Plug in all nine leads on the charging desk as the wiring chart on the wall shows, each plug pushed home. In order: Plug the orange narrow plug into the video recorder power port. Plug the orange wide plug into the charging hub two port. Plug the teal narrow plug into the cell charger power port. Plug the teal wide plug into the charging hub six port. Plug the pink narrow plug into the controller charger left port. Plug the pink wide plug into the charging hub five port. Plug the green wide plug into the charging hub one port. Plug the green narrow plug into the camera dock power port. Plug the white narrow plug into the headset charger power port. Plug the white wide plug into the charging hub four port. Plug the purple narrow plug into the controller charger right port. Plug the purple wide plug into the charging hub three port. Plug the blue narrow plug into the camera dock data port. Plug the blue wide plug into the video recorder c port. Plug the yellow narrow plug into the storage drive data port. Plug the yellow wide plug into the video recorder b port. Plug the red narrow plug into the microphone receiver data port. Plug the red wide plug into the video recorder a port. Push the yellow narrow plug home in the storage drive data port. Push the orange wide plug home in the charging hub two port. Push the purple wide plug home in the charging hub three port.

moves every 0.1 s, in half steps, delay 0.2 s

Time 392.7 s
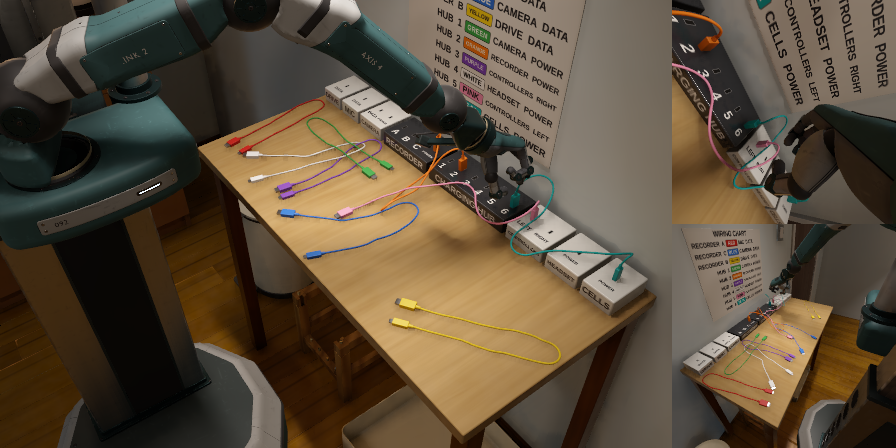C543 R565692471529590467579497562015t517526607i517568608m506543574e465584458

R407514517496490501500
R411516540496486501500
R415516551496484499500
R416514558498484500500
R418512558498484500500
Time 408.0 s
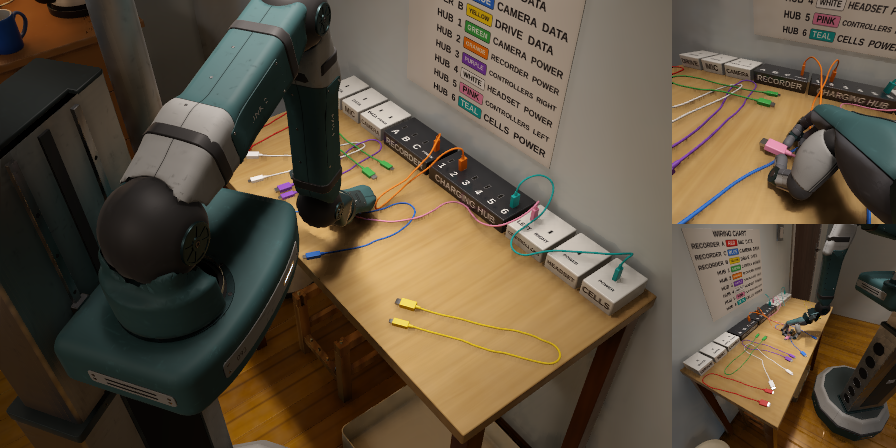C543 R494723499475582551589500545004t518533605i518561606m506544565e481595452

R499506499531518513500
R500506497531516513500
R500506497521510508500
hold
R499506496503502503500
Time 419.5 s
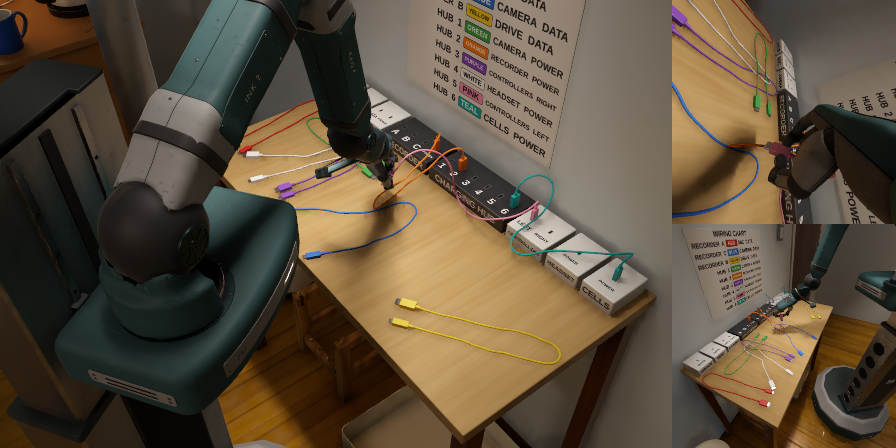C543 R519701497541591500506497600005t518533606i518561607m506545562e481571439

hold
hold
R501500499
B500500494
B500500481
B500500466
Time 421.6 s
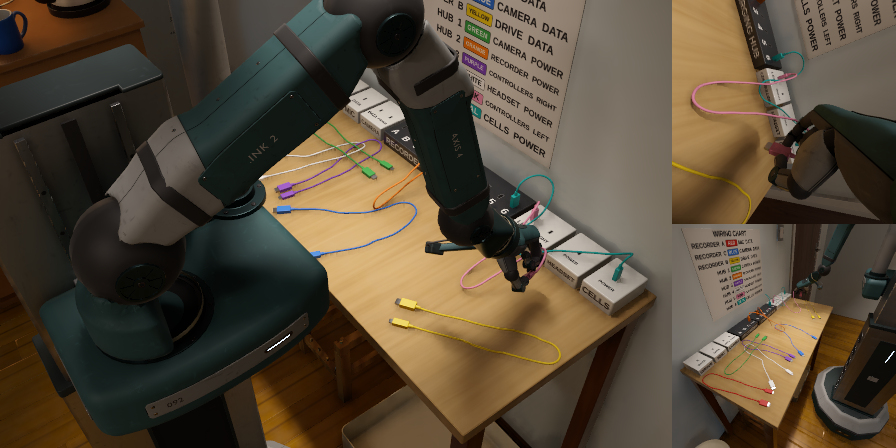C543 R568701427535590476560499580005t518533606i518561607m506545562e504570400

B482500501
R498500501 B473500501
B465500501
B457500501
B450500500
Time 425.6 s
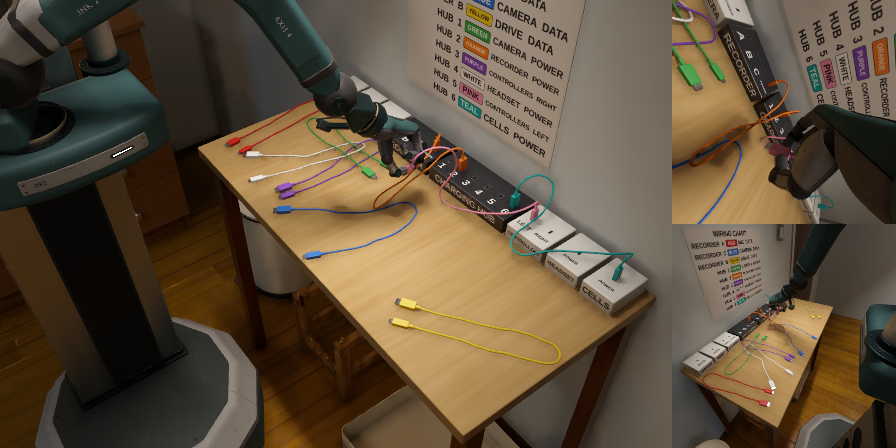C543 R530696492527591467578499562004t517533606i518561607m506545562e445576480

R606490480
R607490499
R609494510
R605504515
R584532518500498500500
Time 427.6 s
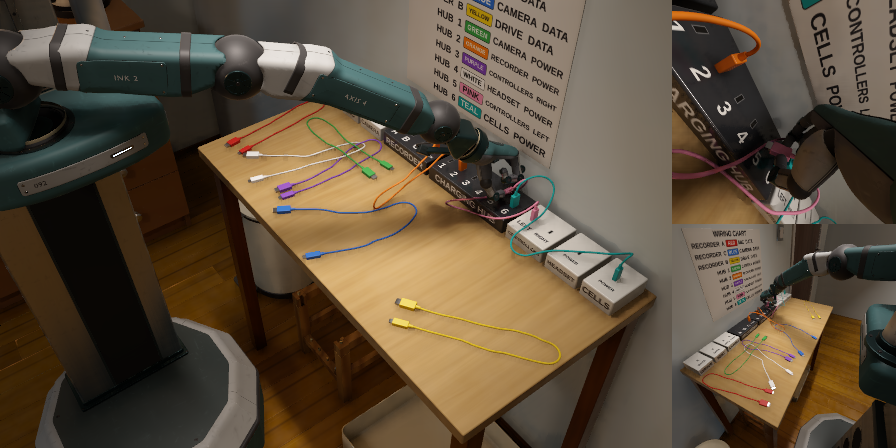C543 R573709490531589467581494558005t518533606i518561608m506545563e455626478

R497504503
R498500501500498500500
R495498503m500500501
R495498505
R494498507500498500500
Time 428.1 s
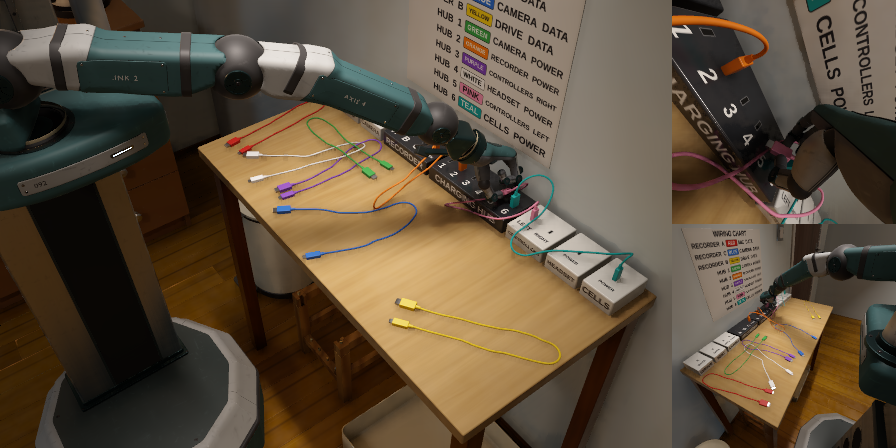C543 R572710491531589467581494559005t518533606i518561608m506545564e455625479

R494502509
R494502509
R494502509500498500500
R494502507
R497502505
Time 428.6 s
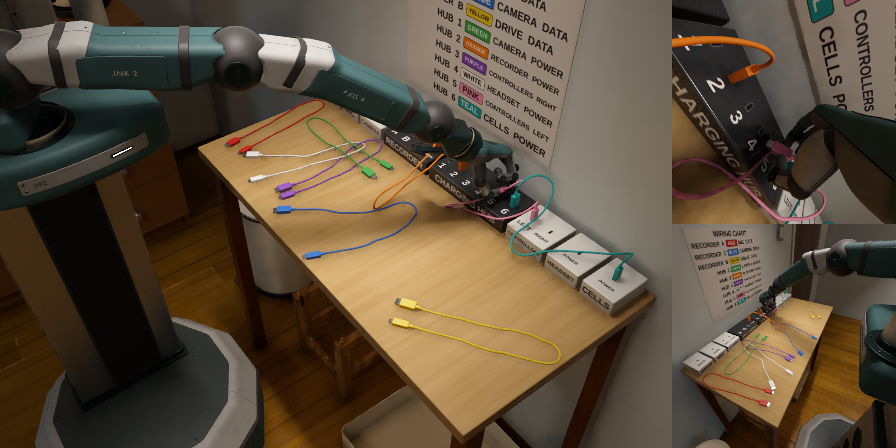C543 R570710493531589467580494560005t518533606i518561608m506545565e455623480

hold
hold
hold
R498496500
R498492500
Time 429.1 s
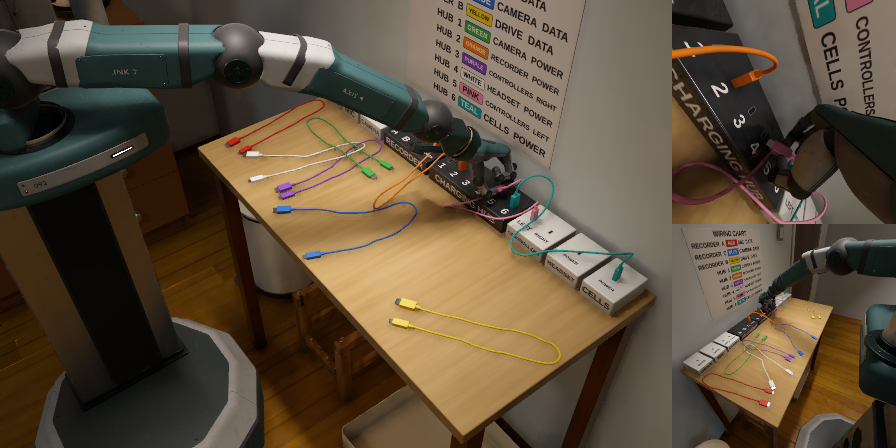C543 R570710494531589467580494560005t518533606i518561608m506545565e455622480

R500490498
R500490498
R500490500
R502488499
R508488492
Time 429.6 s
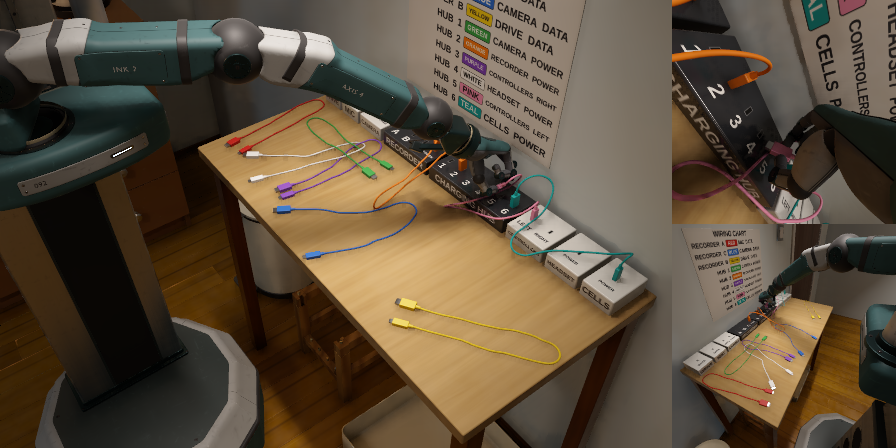C543 R570708494531589467580494560005t518533606i518561608m506545565e455620480

R514490485
R511494490500500500500
R505496497500500500500
hold
hold
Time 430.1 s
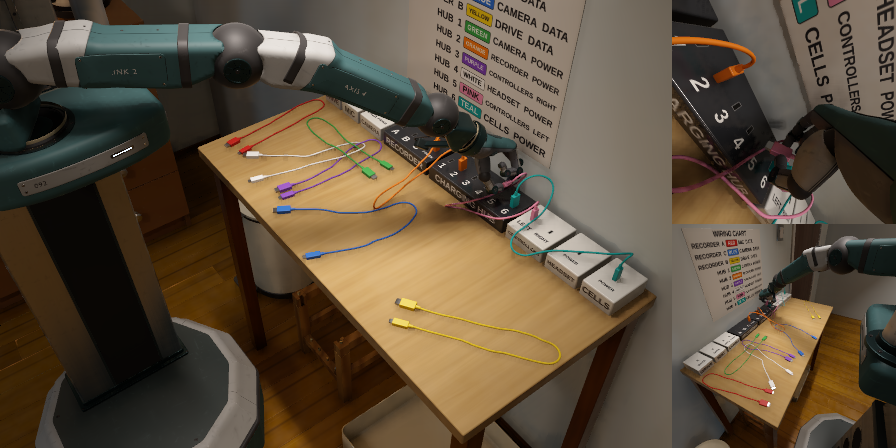C543 R572706492531589467580495560005t518533606i518561608m506545565e455622479

hold
hold
R500482498508508502500t501504499
R499464498516516504500i501496498m500500499
R495454497522522503500
R491456496526526504500m500500498
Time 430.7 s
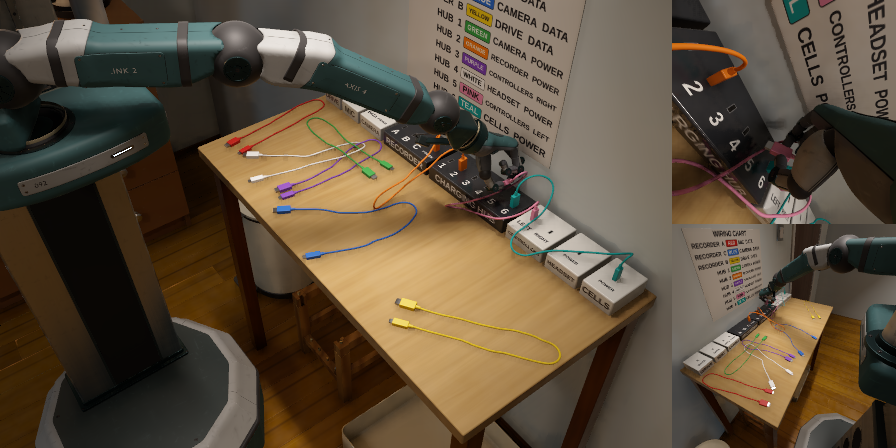C543 R572703492528591470583493555005t518533607i518561608m506545565e456618479

R483466494525526506500
R474478490525526506500
R464488487525526506500
R458496486526526504500
R454502485524528504500
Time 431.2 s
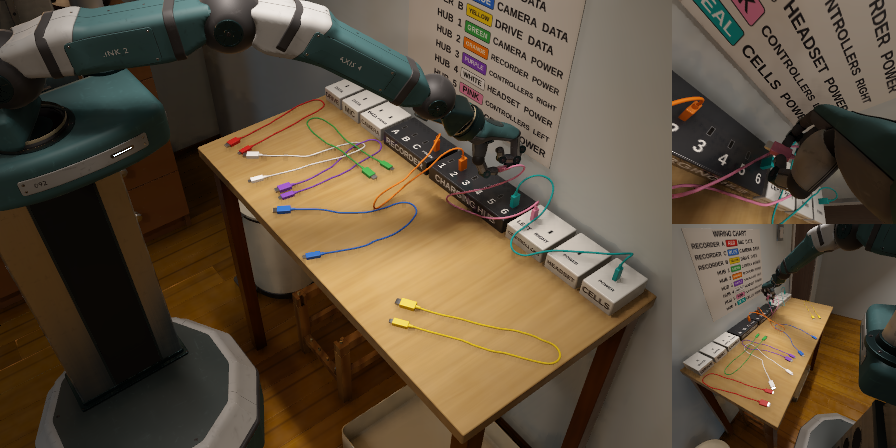C543 R566695490519597486594486531005t518533607i518561607m506545563e455602477

R451506482523528506500
R449508482523528506500
R449510482523528506500
R448510484523528506500
R448510484524528504500
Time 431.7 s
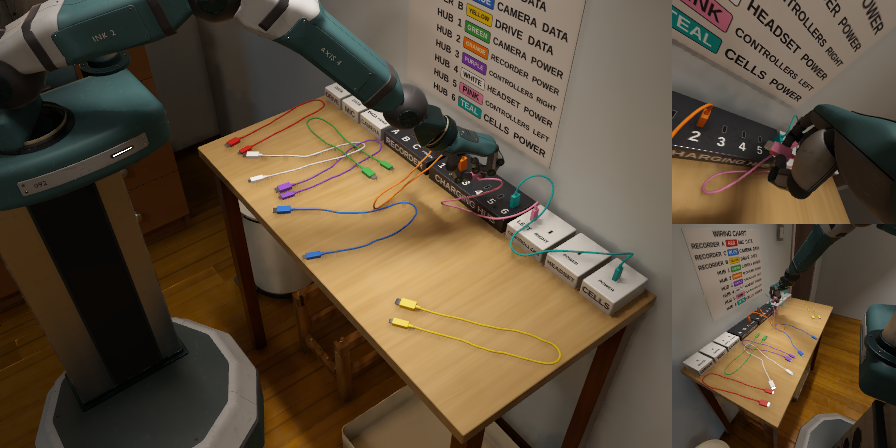C543 R553697487514599505599486502005t518533607i518561607m506545563e452590475

R448510484524528504500
R448510484524528504500
R449510482524528504500
R449510482522528503500
R448510484521526505500
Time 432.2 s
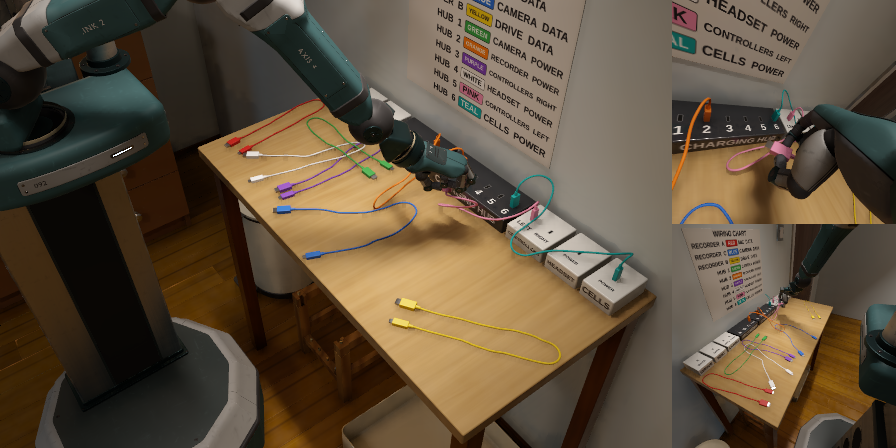C543 R539699483515596524596492474005t518533607i518561607m506545563e449582472

R452508486521526505500
R469506491514516501500
R489502495504506501500
hold
hold
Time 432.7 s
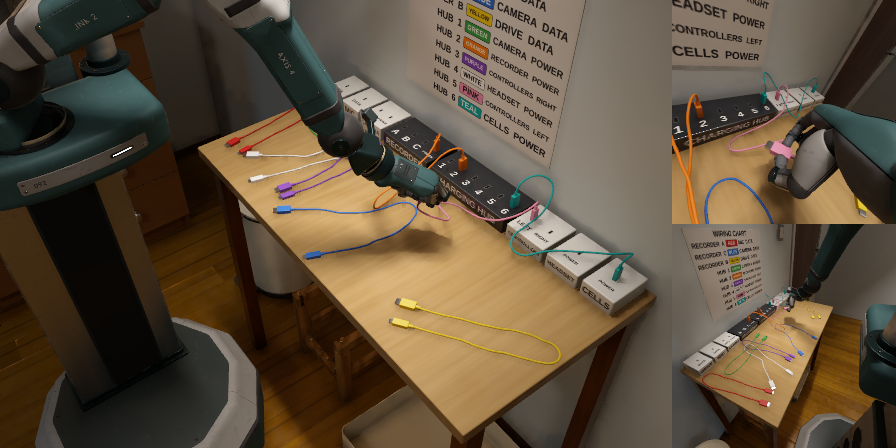C543 R530701480518592535590499457005t518533607i518561607m506545563e447579470

hold
B506500500
B514500500
B515500500
hold
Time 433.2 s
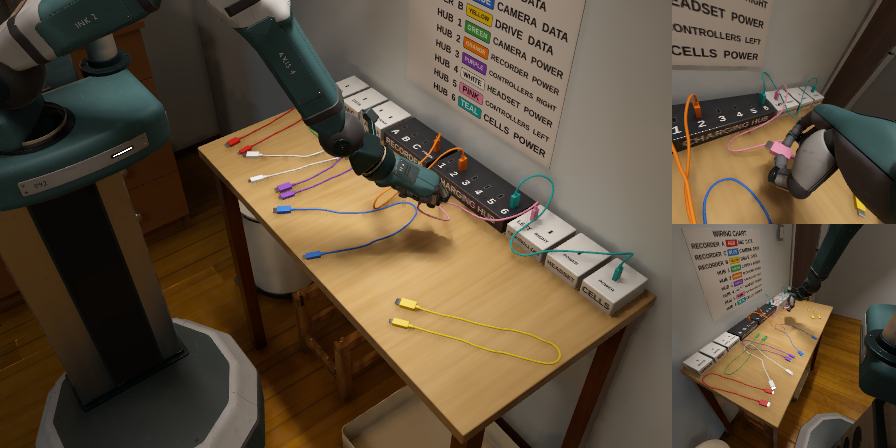C543 R531701478517592534590499457005t518533607i518561607m506545563e449579468

hold
hold
hold
hold
hold
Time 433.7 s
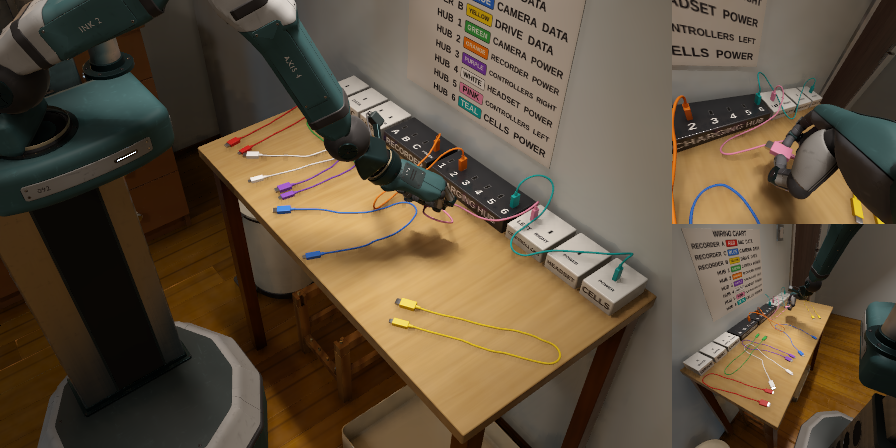C543 R532701477517592534590499457005t518533607i518561607m506545563e450579467

hold
hold
R508504510500498500500
R514510526500496500500
R525518541500494500500
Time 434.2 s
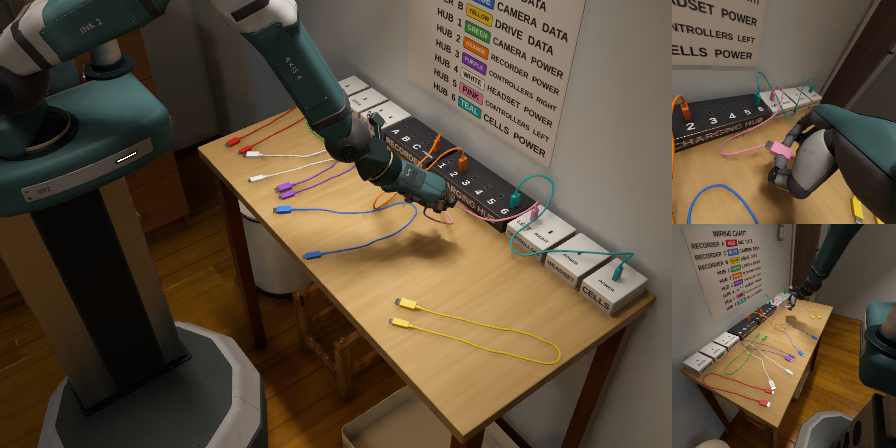C543 R533701477517592535591499458005t518533607i518561607m506545563e450579467

R533528553500492500500
R536542556500490500500
R533554553500492500500t500505498
R521562534500494500500t501506497i501495497
R508560516t501507497i501494497
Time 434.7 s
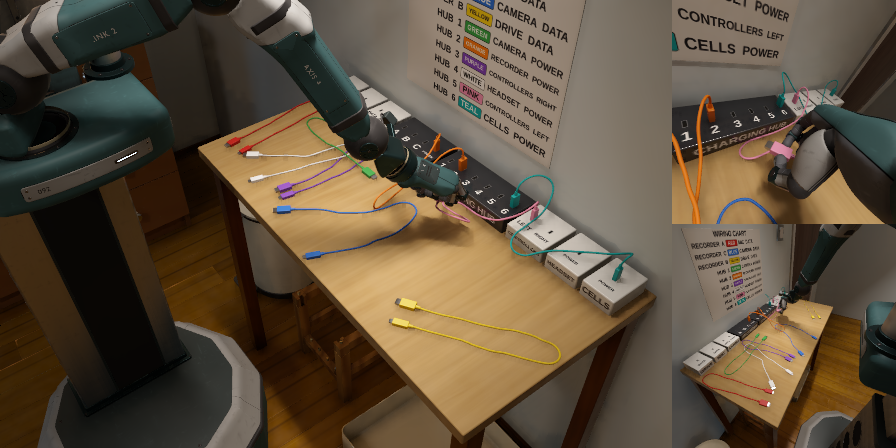C543 R541711490514592536593500464005t518533607i518561607m506545563e455592473

R501548504t501507497i501493497
R500536500i501494497
R500524498t500504498i500496498
R499516498
hold
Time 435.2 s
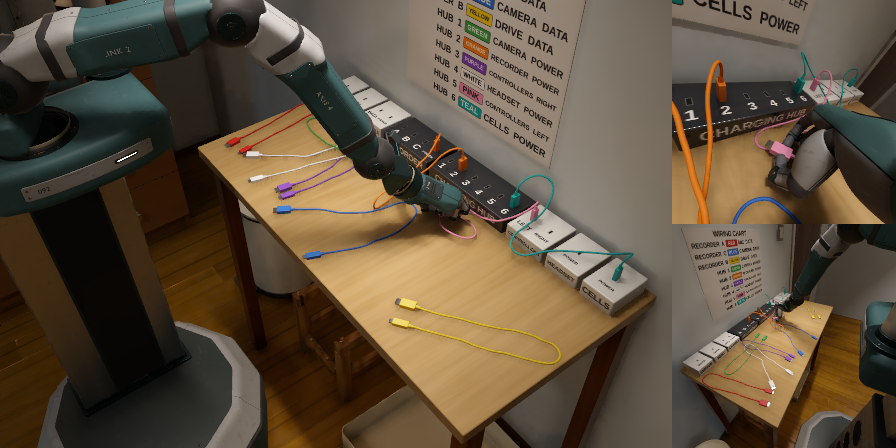C543 R542723493513592536594500466004t518533606i518561607m506545563e457603474

hold
Rt500505499i501495498
Rt500506498i501494497
Rt500507498i501493497
hold
R500504500502502500500
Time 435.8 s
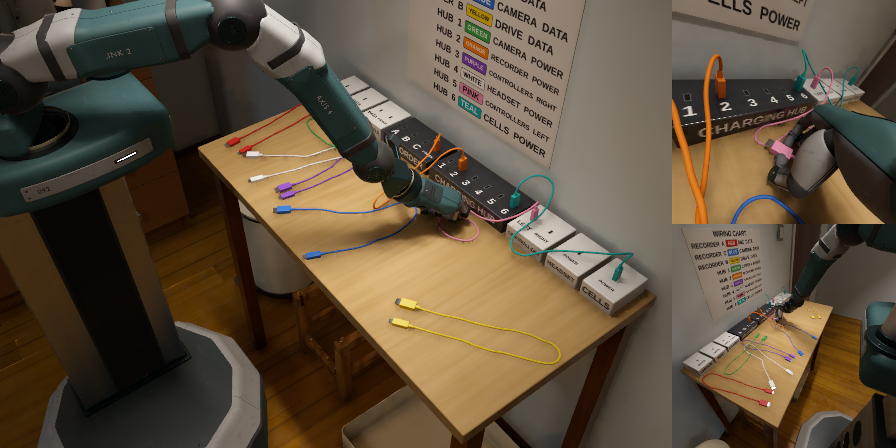C543 R542723492513592536594500466004t519533606i518561607m506545563e457603474

R498506500509510496500
R498508500518518492500
R498508500523522491500
R498508500523522489500t500505498i501494497
R498508500524520487500
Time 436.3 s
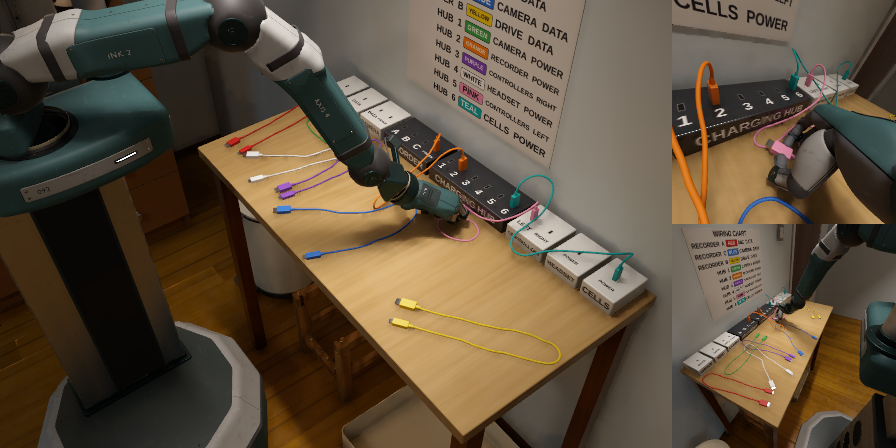C543 R542723493522587544590500455004t518534606i518561607m506545563e457604474

R498508500524518485500
R496508499524518485500
R496508499525518483500
R498508500525516483500
R498508500523514483500
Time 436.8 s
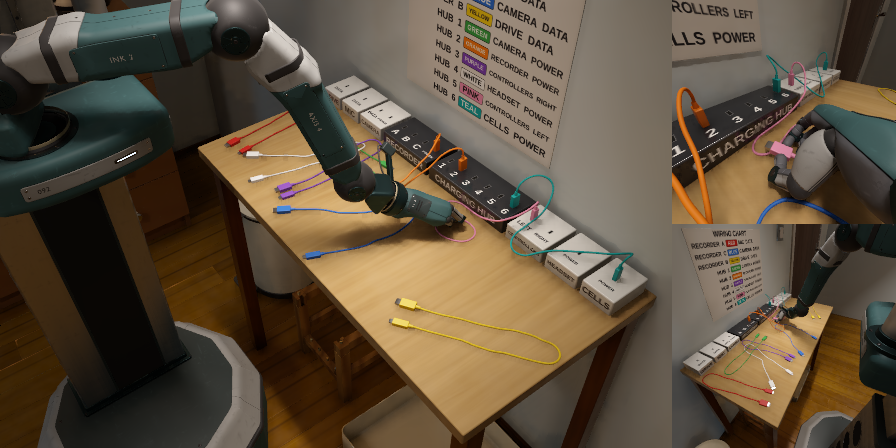C543 R543722493541572556581500441004t518533606i518561607m506545563e458608474

R498508500515508489500
hold
hold
hold
hold
Rt500507497
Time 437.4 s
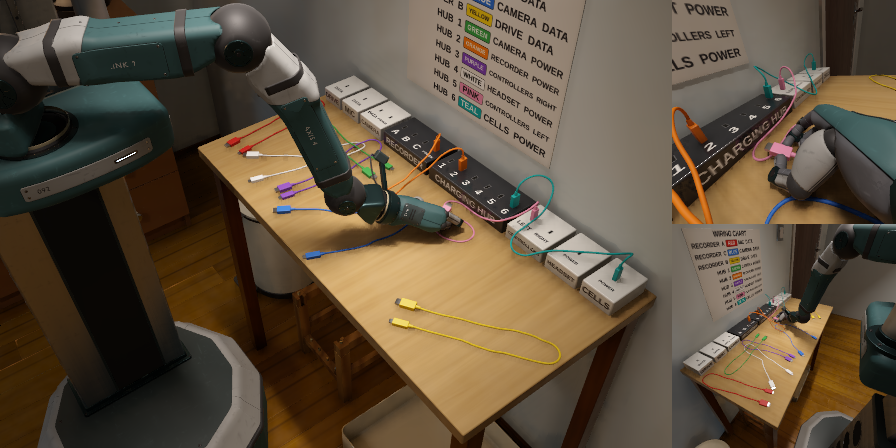C543 R543722493550562560577499436004t518533606i518561607m506544563e458612474

R496506501t500509496i501492496
R498500501m501501500
R498492501500500500500i502491496
R497478503489494502500
R500466502477486501500t500506498i501494497
R501460502471484501500t500504499i500496498
R500460500470482503500
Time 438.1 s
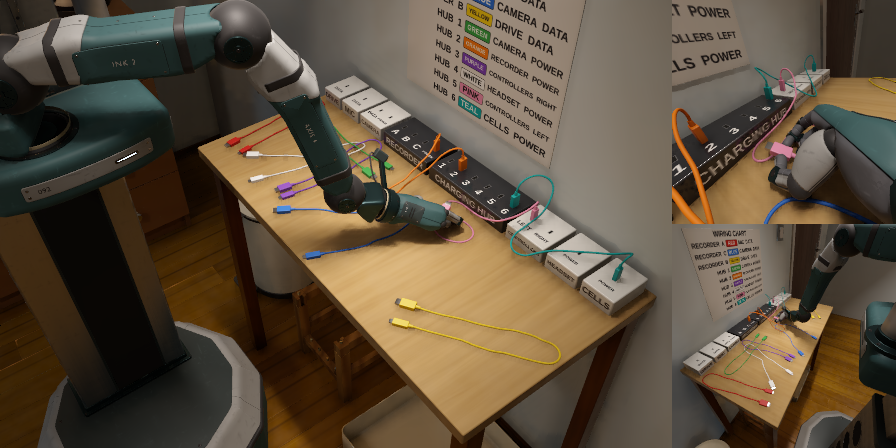C543 R543719493548566558579496439005t518533606i519561607m507545562e458607474

R500462502470480505500t501504499
R500462500468480503500
R500460500468480503500
R499460498470480503500
R499462498470480503500
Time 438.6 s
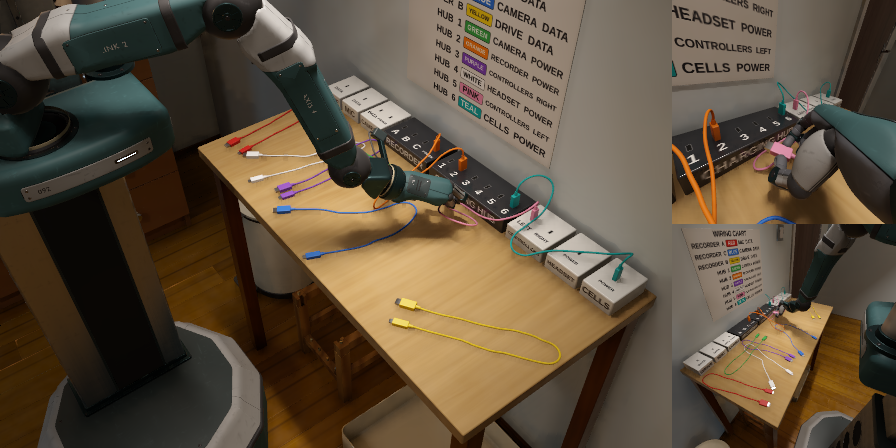C543 R543710492538581544588483457005t518533607i518561607m507545562e455595474

R499462498470480503500
R502466499470478503500
R509470498470478503500
R515474497470478503500
R519480498472478504500
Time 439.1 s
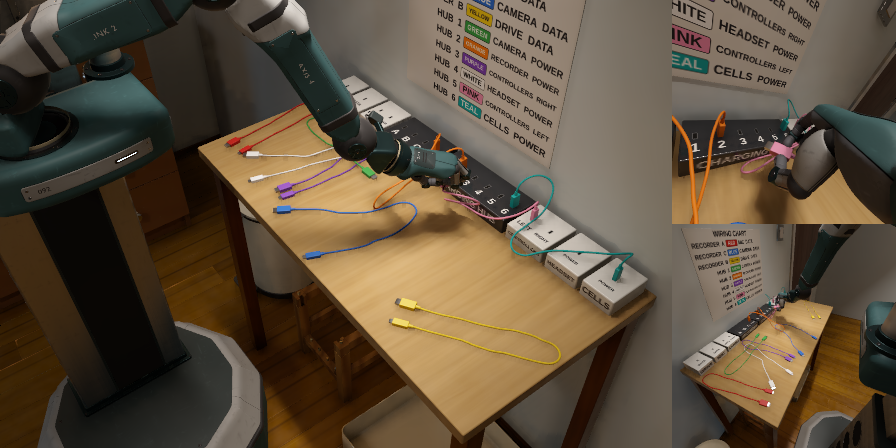C543 R543700491529592526595476480005t518533607i518561607m507545562e452585474

R523484499472478504500
R527486500473478502500
R531488501473476502500
R533490502473476502500
R533494500472476504500
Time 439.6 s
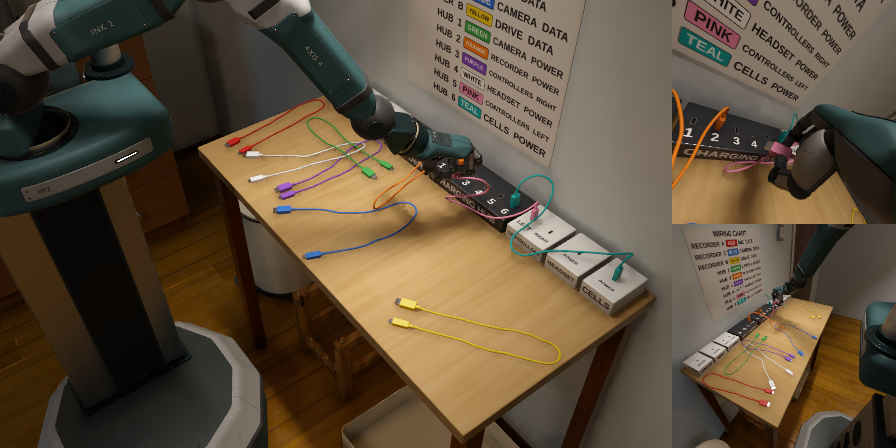C543 R548696490523597507597477507005t518533607i518561607m507545562e452585474

R535496500472476504500t500505498i501495498
R537494501475476502500i501496498
R536496503475476502500t500506498i501495498
R536498503475474502500t501507497i501494497
R536502503475474502500i501493497
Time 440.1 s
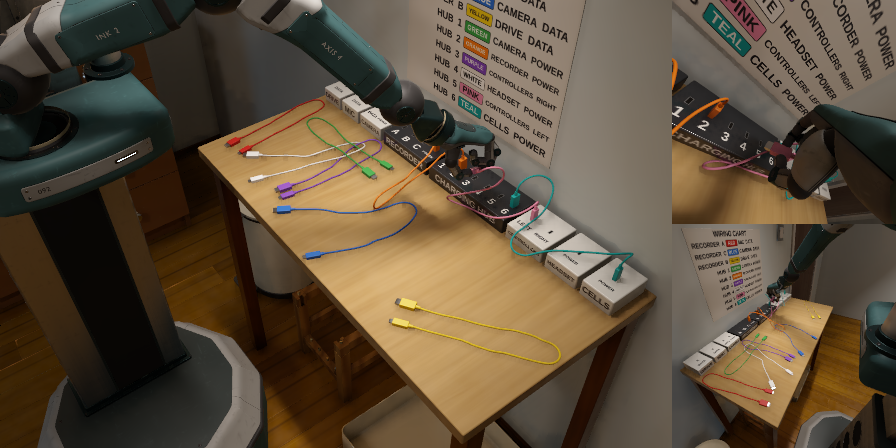C543 R558694489521597487593485533005t518533607i518561607m507545562e454591475

R538506503475474500500t501508496i501492496
R538512503475476500500t501509496i502491496
R535530506481478502500
R531548507485484501500i502491495
R521552507
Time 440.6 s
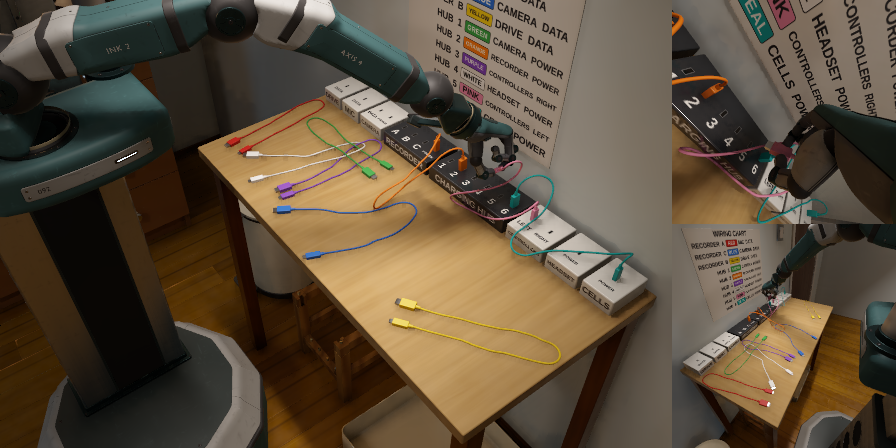C543 R568696489524592469583497556005t518533606i518561608m507545562e457607476

R511542507498496500500
R505522503t501508497i501493496
Rt500505498i500495497
R500500500t500504498i500496498
hold
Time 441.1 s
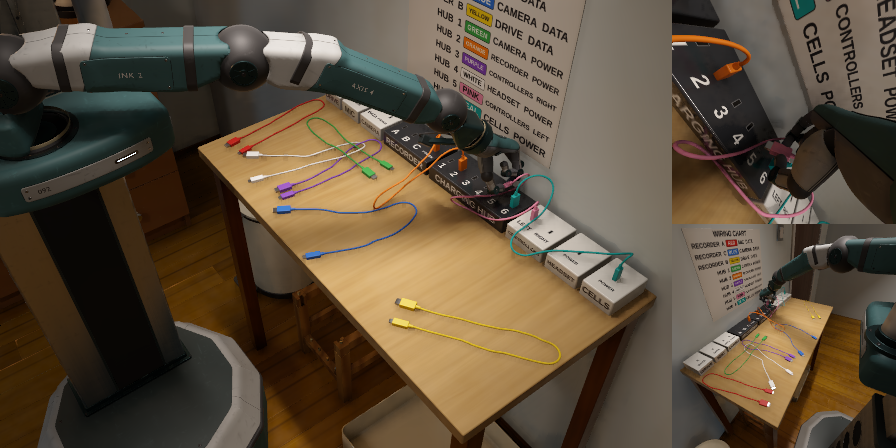C543 R572706491525591466579501561005t518533607i518561608m507545562e458622477

R500496500502502499500
R500482500508510500500
R498464500516518502500
R496452501522524501500
R489454504524526502500
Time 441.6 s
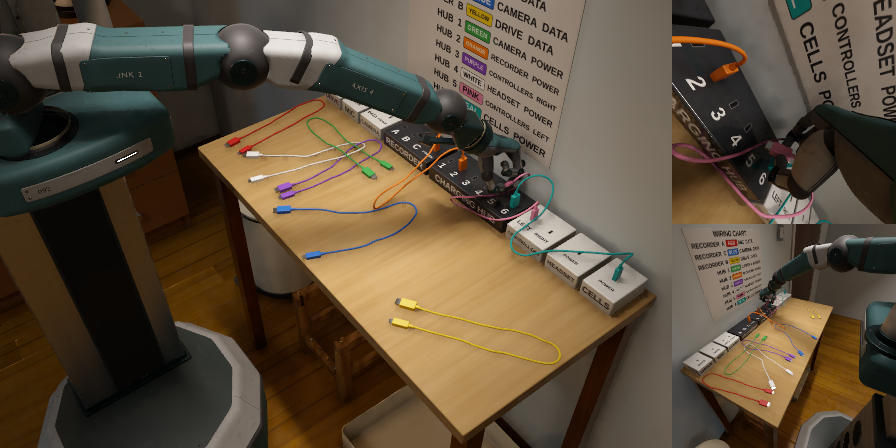C543 R572704491524592469582498557005t518533606i518561607m507545562e458617476

R479466509526526502500
R467482517528526503500
R456498522528526505500
R449508525530526505500
R446514528530526503500
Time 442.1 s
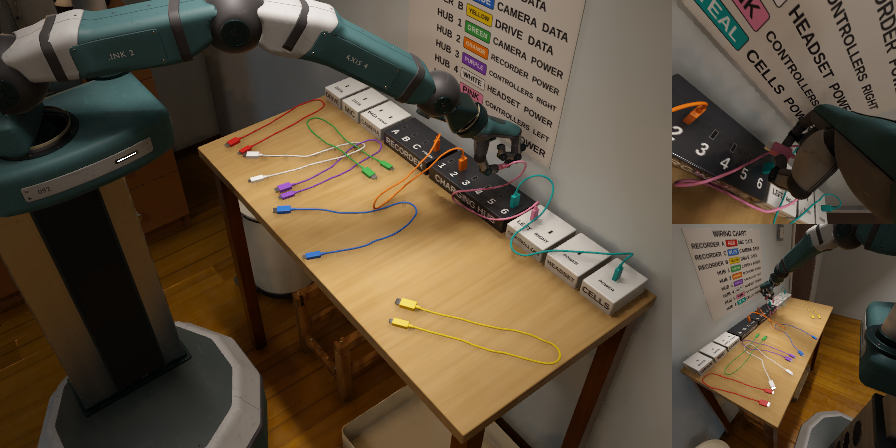C543 R567696494517598487593488534005t518533606i518561607m507545562e456601477

R444516530530524503500
R441518531530524505500
R439518531530524505500
R439520531530524505500
R441520533530524505500
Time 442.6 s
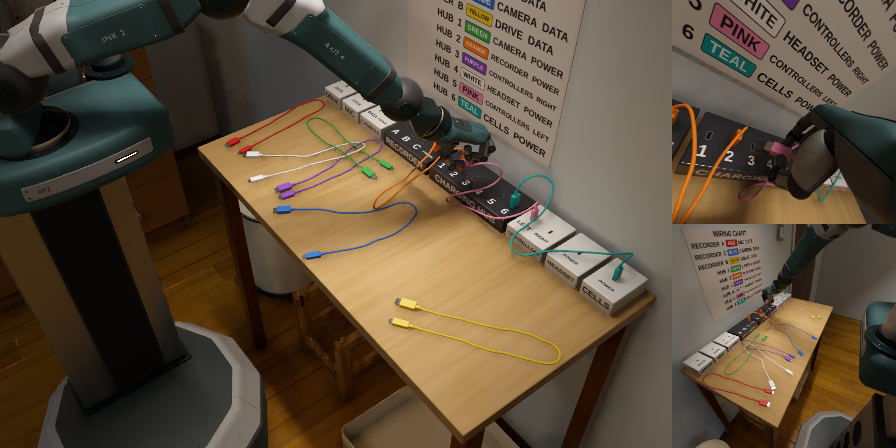C543 R551700503513599511599486507005t518533606i518561607m507545562e453591480

R441520533530524505500
R441520533530522505500
R439526533529522507500
R441534533529522507500
R450552527525518506500
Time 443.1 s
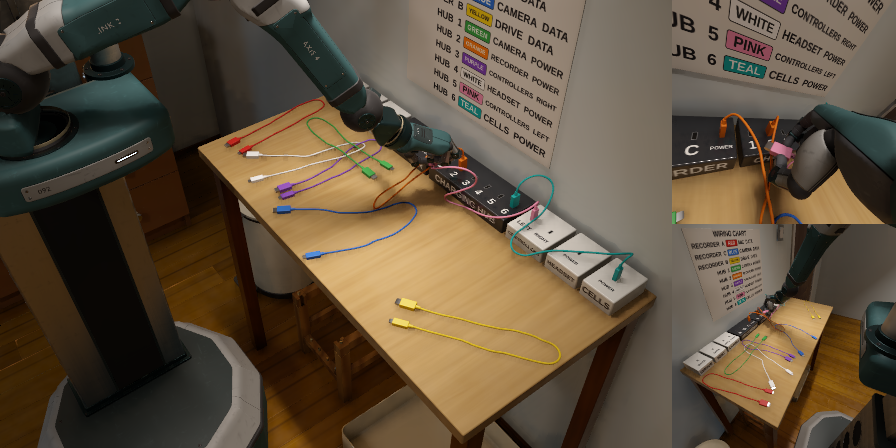C543 R535705512514593535598492482005t518533606i518561607m507545562e451587484

R462568522519514505500
R478564513
R493550504504502501500
R498534500
R500522500
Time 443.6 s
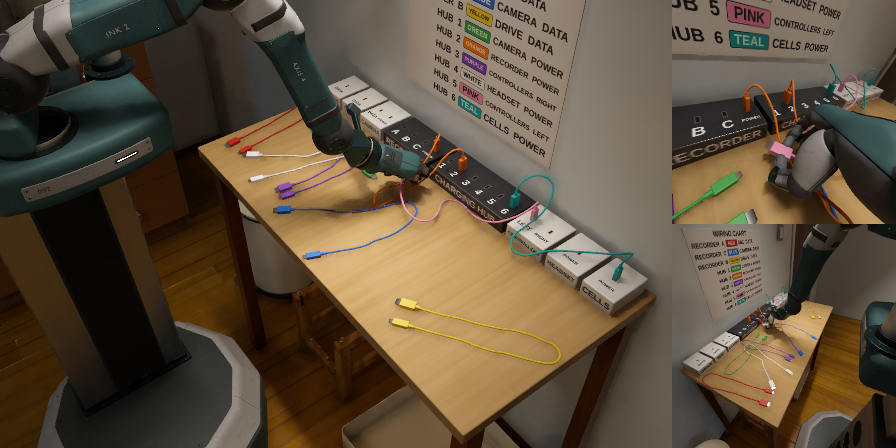C543 R525719518515586548595500470005t518533606i518561607m507545562e453597488

R500512500
Rt500505498
Rt500506498i501495499
Rt500507497i501494498
hold
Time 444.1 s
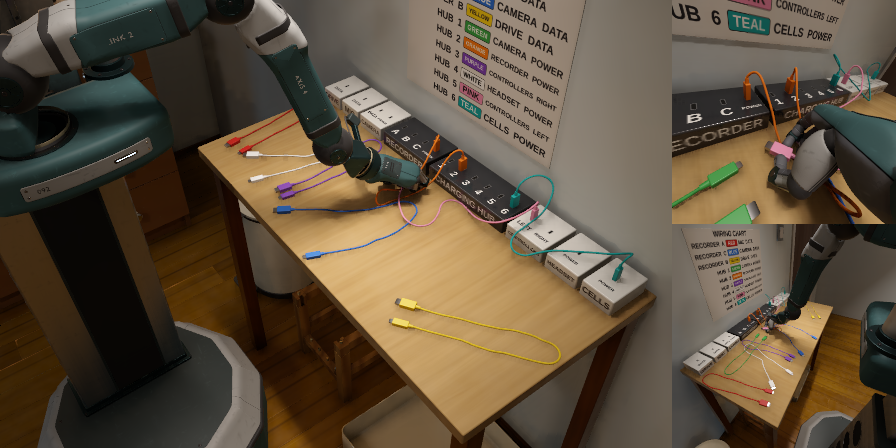C543 R526723518516586549595500469005t518533606i518560607m507545562e454599488

R500502500t500504498i500497499m500499503
R498498500t499497500i499504501m500498507
Rt499493500i499508501m500499507
R500496500i499509501m500499508
R500488500t500494501i499508501m499500506
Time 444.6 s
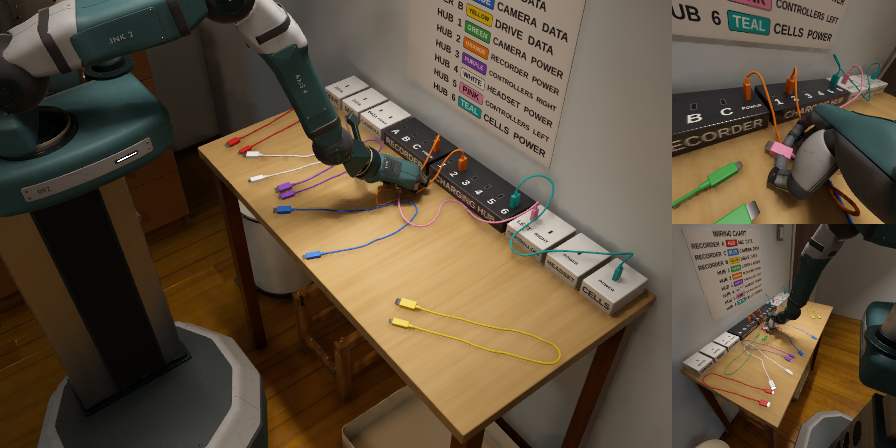C543 R525722518516586548595500469008t517530606i518563607m507543568e454599488

R498476501i499506501
R486462505t500499500i500501500
R478454507i500499500
R480468506
R491488504500500500500
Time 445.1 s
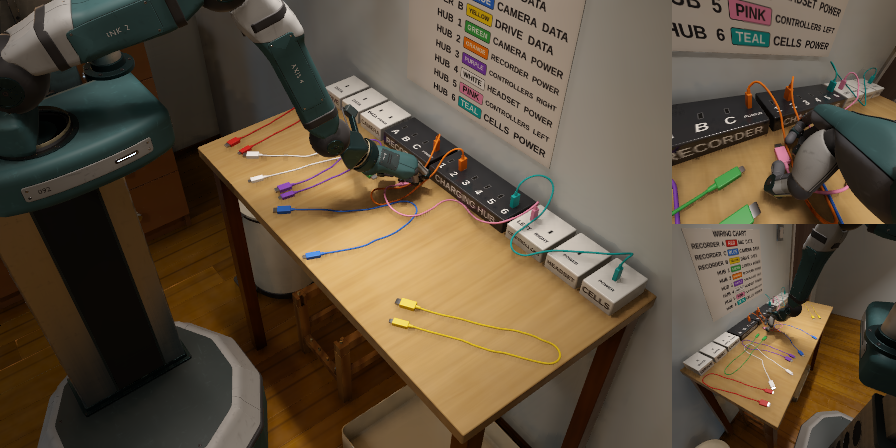C543 R523715518515586549595500470017t517525606i517570608m506543574e452591488

Ri500499500
hold
hold
R500500500500500500500
R493482494504504499500t500501500i500498500
R477452484512510495500t500503499i500496498m501500498
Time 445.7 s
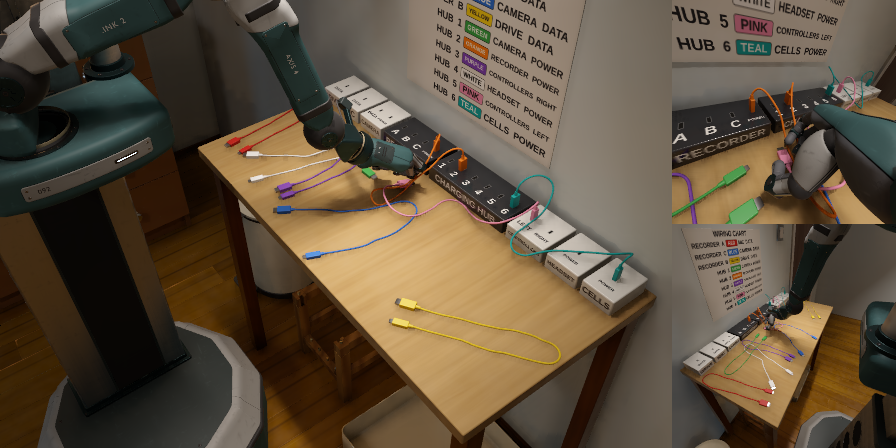C543 R522714519515586549595500470016t517525606i517569608m506543574e451590488

R475440467519518490500t500501500i500499500m501500500
R491456444521524491500
R509478426518526492500m500500501
R518490418519528490500
R520492414519528490500
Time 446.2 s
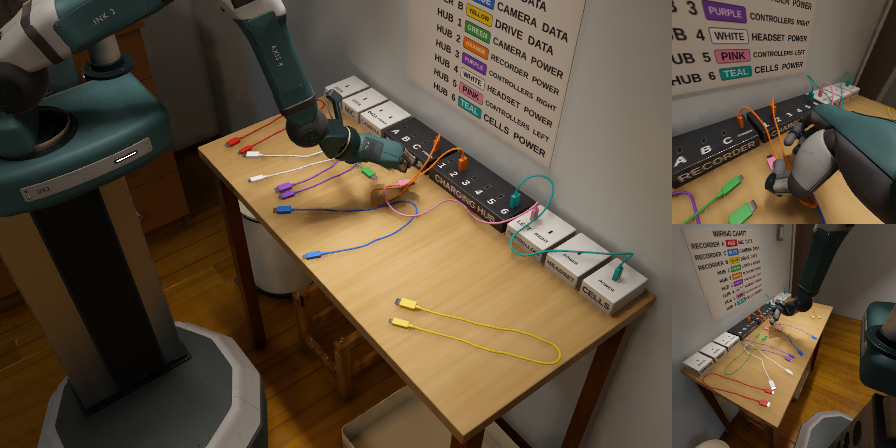C543 R519703510528577557590499456014t517526606i517568608m507543574e449581482

R521492411517528490500
R517494428513522491500
R509498463
R503500488
hold
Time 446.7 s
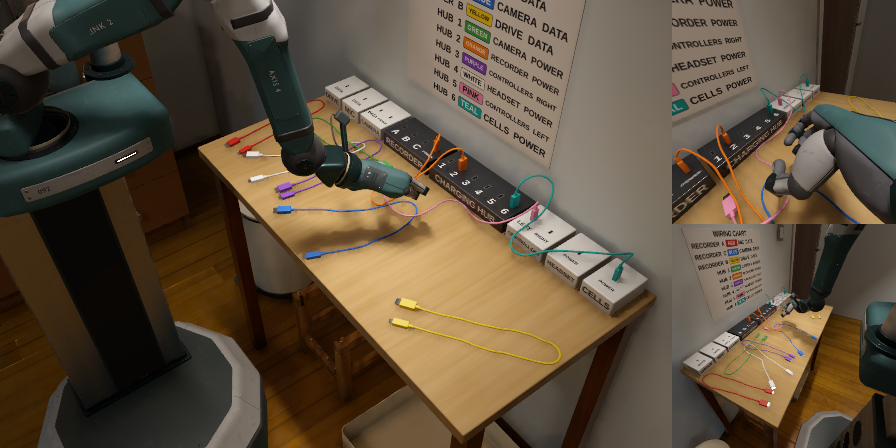C543 R525700490547566559578500437014t517526606i517568608m507543574e452584473

hold
B500500496
B500500486
B500500478
B500500480
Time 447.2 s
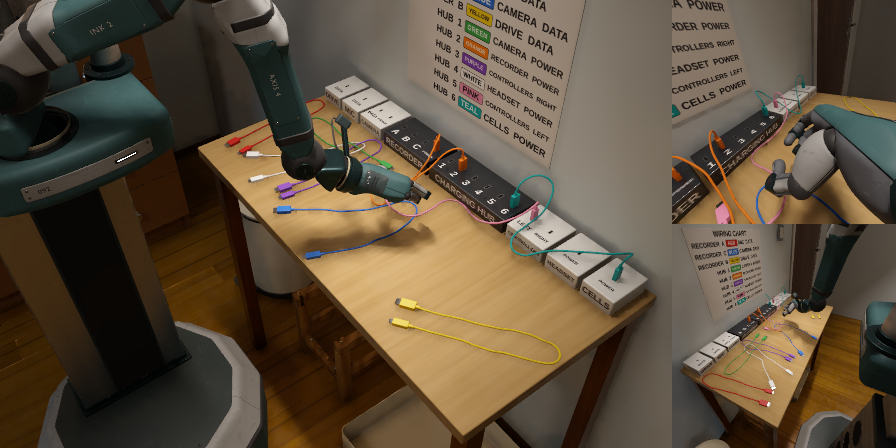C543 R525701489548566558577500437014t517526606i517568608m507543574e452584471

B498500491
B489500499
B477500501
B464500500
B453500500
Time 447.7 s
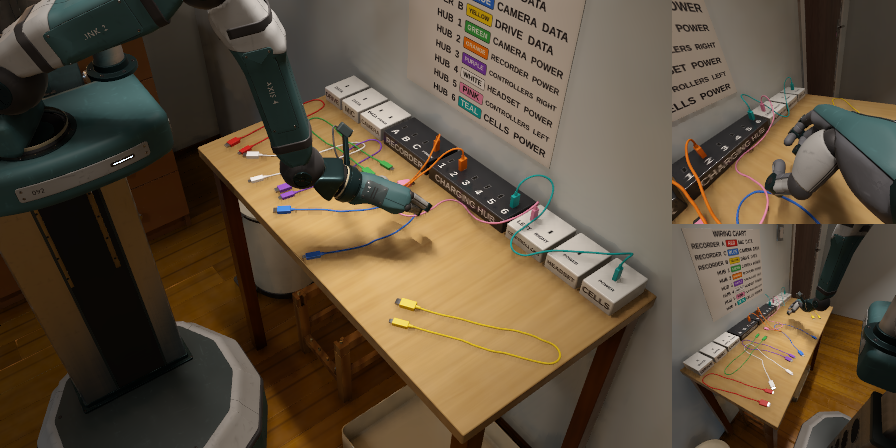C543 R524701484550566556574500433014t517526606i517568608m507543574e449584472

B445500500
B439500500
B436500500
B436500499
B439500499
